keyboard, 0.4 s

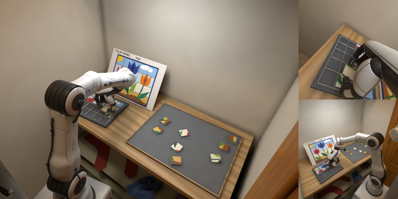R -235 810 902, -5 99 -9, -82 1 57, 25, tips 23 34 155, 24 96 157, 9 64 89, -14 60 80, -31 60 72. Base. Camera 858, 2 62 78, 100 -4 0

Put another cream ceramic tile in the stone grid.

> a21 f11 w4 q5 x15
